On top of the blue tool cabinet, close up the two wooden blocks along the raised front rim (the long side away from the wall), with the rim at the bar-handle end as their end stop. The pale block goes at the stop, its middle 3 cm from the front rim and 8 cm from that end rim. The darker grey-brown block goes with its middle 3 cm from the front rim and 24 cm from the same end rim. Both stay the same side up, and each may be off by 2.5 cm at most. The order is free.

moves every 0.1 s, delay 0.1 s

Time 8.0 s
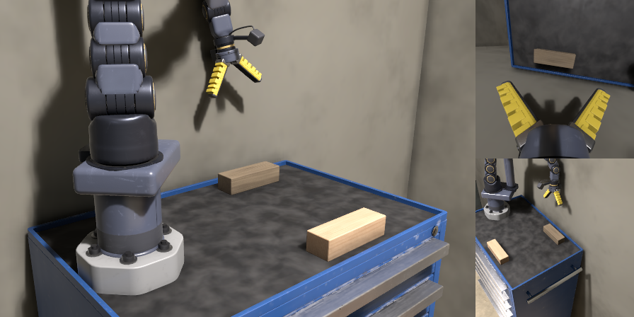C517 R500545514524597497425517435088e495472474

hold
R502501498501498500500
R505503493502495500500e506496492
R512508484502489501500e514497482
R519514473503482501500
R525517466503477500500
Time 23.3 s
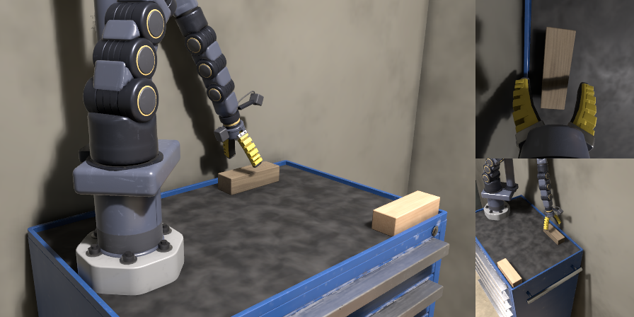C517 R504583515528593523564500423065e471492497

R506512502
R507518503
R506521503
R504518502500501500500
R502513501
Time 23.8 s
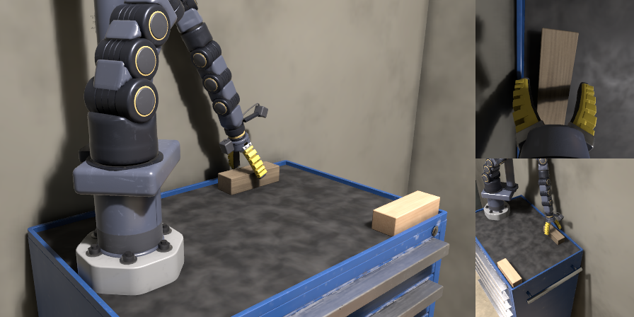C517 R507592517528593523564500423065e473500499

R502508501
R501504501500500500460
R500502501500500500460
R500501500500500500460
R501500500500500500460
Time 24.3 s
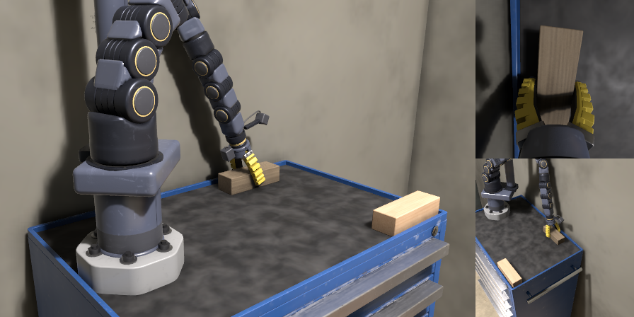C517 R508595517528593522564500423048e474504499

R501500500500500500490
R500500500500500500490
R500500500500500500490
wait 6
R501494499e506491500
R502486495
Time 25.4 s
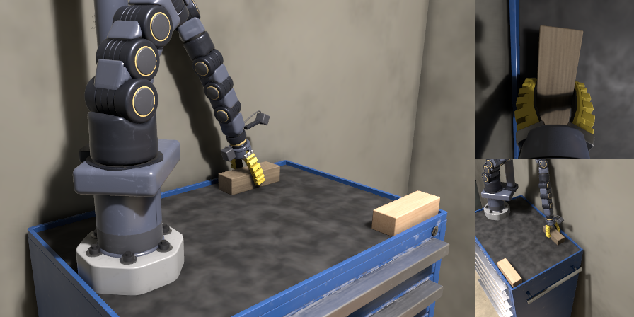C517 R508595517528593522564500423048e474504499

R508479484
R515475472
R520477461
R523482456
R526485452e514495480
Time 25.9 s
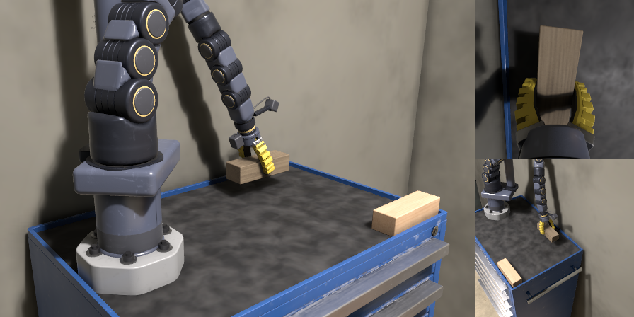C517 R514585506527593523564500423048e476495493

R526488451e524493479
R526490451e527495479
R526491451e524501479
R526493452e533497476
R526496450e549488467
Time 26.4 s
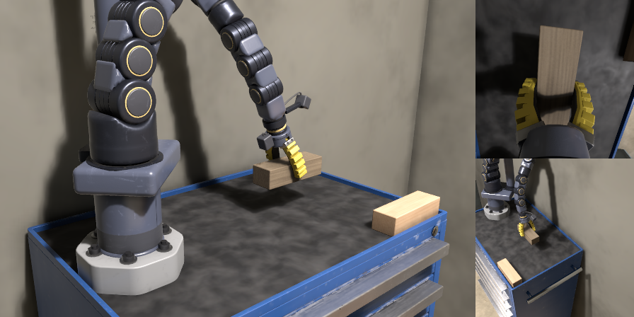C517 R528578480527593523564500423048e487493482

R526499450e549492464
R526502451
R524509453499499500500
R522516456e536517468
R518520465e533517471
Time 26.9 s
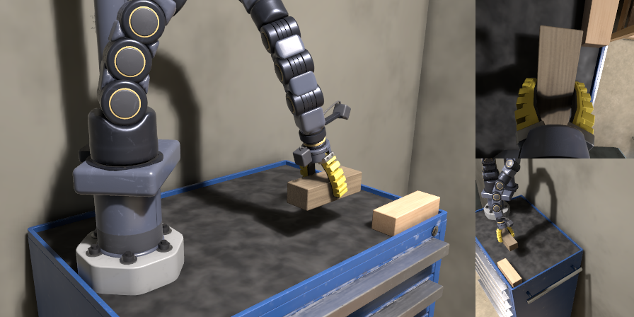C517 R542579453527594523564500423048e509494465

R513520475e526516476
R508516486e519512483
R504511492e513507488
R502505496e506503494
hold
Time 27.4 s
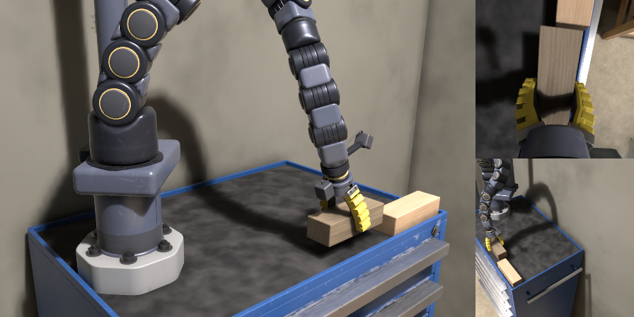C517 R548589441527594522564500423048e523500453

hold
hold
R501503500
R503507500
R505509499
R506510499
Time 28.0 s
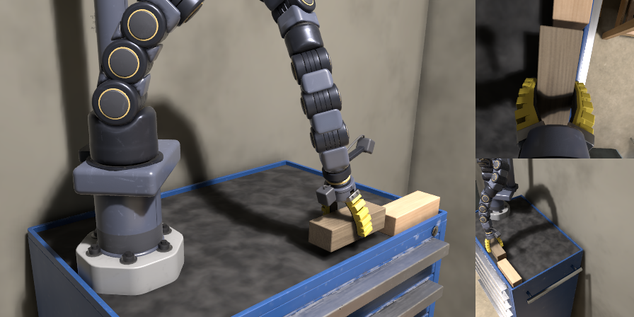C517 R549590441527594522564499423048e524502453

R505509499
R504507499
R504504498
R503502499
hold
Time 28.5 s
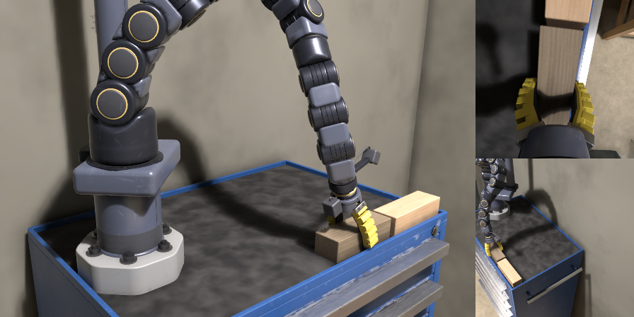C517 R551595440527594522564500423048e527506450

hold
R500500500500500500514
hold
hold
hold
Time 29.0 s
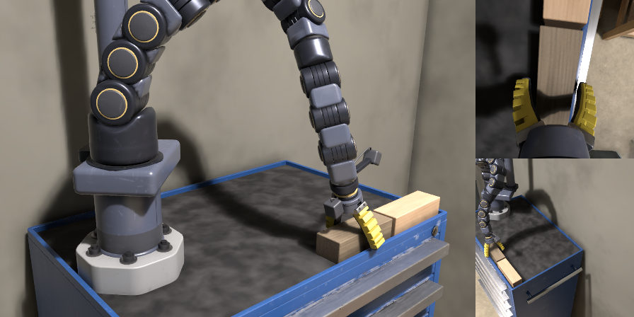C517 R552595440527594522564500423065e527506450

R500499500
R500495500
R499488500
R499476499
R498466498
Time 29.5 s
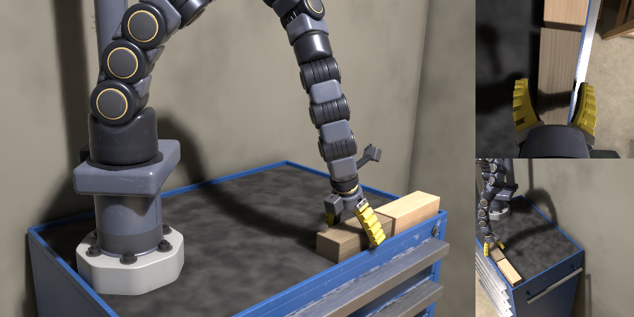C517 R552593440527594522564500423066e527503450

R495461495e486465497
R492459493e482466497
R490465492e482471497
R489474492
R492484493
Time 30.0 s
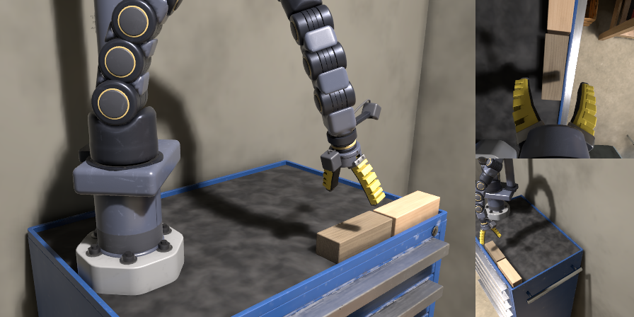C517 R549574438527594522564500423066e519486448

R495491496
R498495498
hold
hold
hold
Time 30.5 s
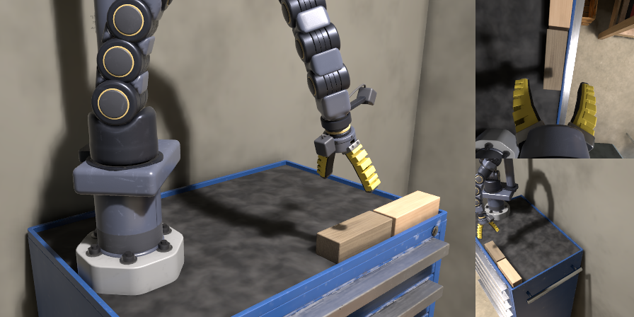C517 R546568435527594523564500423066e516481447

hold
hold
hold
hold
hold
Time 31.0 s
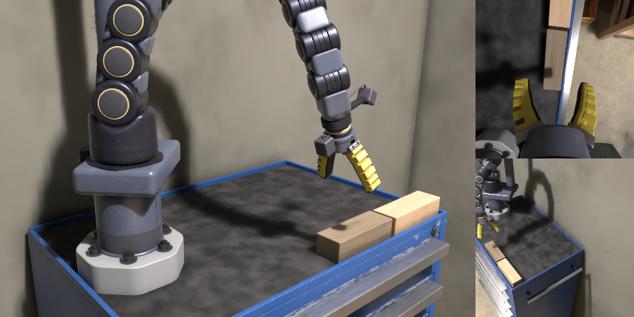C517 R546568435527594523564500423066e516481447

hold
hold
hold
hold
hold
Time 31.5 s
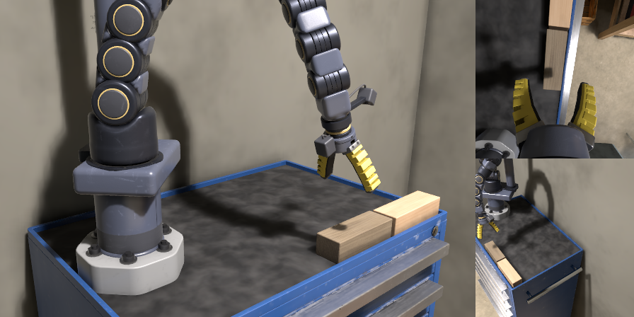C517 R546568435527594523564500423066e516481447

done
